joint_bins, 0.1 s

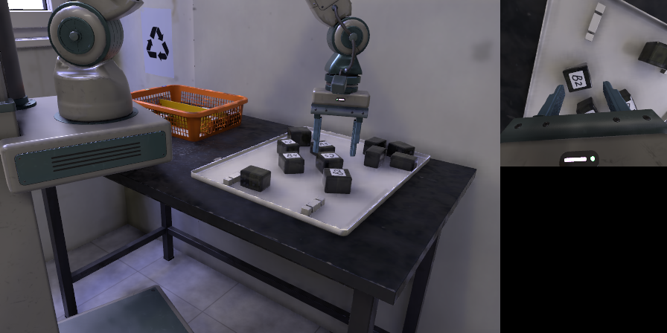R joints 35 39 -3 105 -2 36 -79, 452 -311 98, -4 -3 -100, -68 73 0, 65. Torso joints 522. Base. Camera -158 -853 379, 54 75 -38, 82 -58 3

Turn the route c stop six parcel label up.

113 130 113 127 130 142 166 150 128 128 128 128
